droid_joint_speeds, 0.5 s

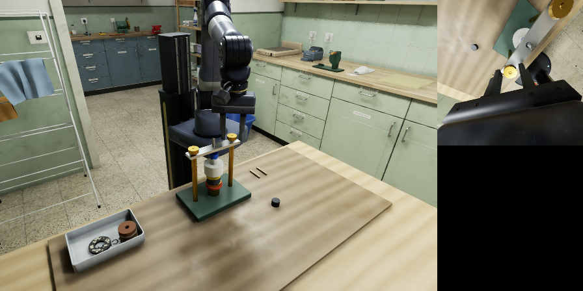R joints 38 27 71 0 82 -167, 428 -288 1028, 0 0 -100, -78 -63 0, 38. Torso joints 436. Base. Camera 849 -804 1360, -59 65 -48, 73 68 1

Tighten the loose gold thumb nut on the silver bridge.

[0.00, 0.00, 0.00, 0.00, 0.00, -0.01, 0.84, 0.000, 0.000, 0.000, 0.000]
